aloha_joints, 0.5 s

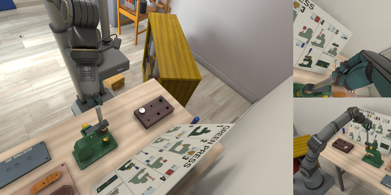R joints 82 25 83 85 136 -60 -146, 516 -165 315, 0 0 -100, 87 -49 0, 0, tips 14 44 98, 23 41 105, 4 35 101. Torso joints 467. Base. Camera 764 -235 672, -41 44 -80, 61 78 12
[1.432, 0.432, 1.447, 1.486, 2.366, -1.043, -2.546, 0.00, 0.014, 0.044, 0.098, 0.023, 0.041, 0.105, 0.004, 0.035, 0.101, 0.467, 0.000, 0.000, 0.000]

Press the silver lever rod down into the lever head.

[1.448, 0.431, 1.438, 1.563, 2.345, -0.979, -2.510, 0.00, 0.009, 0.039, 0.100, 0.024, 0.042, 0.106, 0.003, 0.043, 0.105, 0.467, 0.000, 0.000, 0.000]
